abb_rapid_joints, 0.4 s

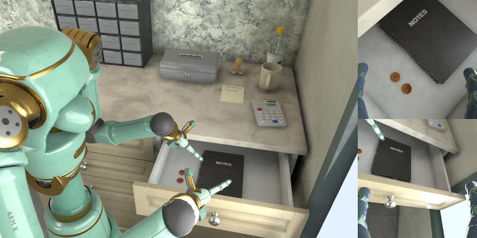R joints 34 39 -44 105 88 -46 14, 404 -19 1009, 25 87 -43, 87 0 50, 83, tips 0 -50 96, 0 49 97. L joints -7 2 -7 125 -26 -90 133, 328 209 906, 44 39 -81, 67 -74 1, 83, tips 0 49 97, 0 -50 96. Torso joints 468. Camera 431 -496 1562, -16 78 -60, 98 21 0
T_ROB_R: MoveAbsJ [34.1,39.4,-43.6,105.2,88.5,-46.3,13.5], vmax, fine, tool0;
T_ROB_R: g_MoveTo 83.2;
T_ROB_R: Set_thumb [0.0,-49.7,96.0];
T_ROB_R: Set_index [0.0,49.3,96.9];
T_ROB_L: MoveAbsJ [-6.7,1.7,-6.9,124.8,-25.6,-89.9,133.3], vmax, fine, tool0;
T_ROB_L: g_MoveTo 83.2;
T_ROB_L: Set_thumb [0.0,49.0,96.5];
T_ROB_L: Set_index [0.0,-50.0,96.3];
Set_torso [468.2];

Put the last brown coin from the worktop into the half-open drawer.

T_ROB_R: MoveAbsJ [34.1,39.4,-43.6,105.4,88.4,-46.3,13.7], vmax, fine, tool0;
T_ROB_R: Set_thumb [0.0,-49.6,96.1];
T_ROB_R: Set_index [0.0,48.9,97.0];
T_ROB_L: MoveAbsJ [1.9,2.8,-8.5,130.8,-28.1,-98.8,126.9], vmax, fine, tool0;
T_ROB_L: Set_thumb [0.0,48.9,96.5];
T_ROB_L: Set_index [0.0,-49.8,96.4];
